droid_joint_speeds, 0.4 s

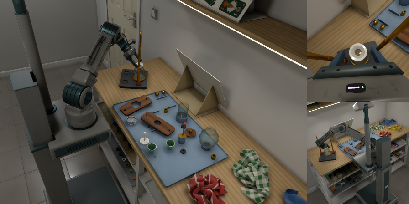R joints -37 55 21 73 -64 74 -56, 589 371 145, 49 -46 -74, -68 -73 0, 83. Torso joints 602. Base. Camera -140 -964 1024, 43 65 -63, 86 -51 7

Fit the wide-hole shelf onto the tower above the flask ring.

[-0.10, -0.19, 0.04, 0.10, 0.13, 0.19, 0.08, 0.24, 0.000, 0.000, 0.000, 0.000]
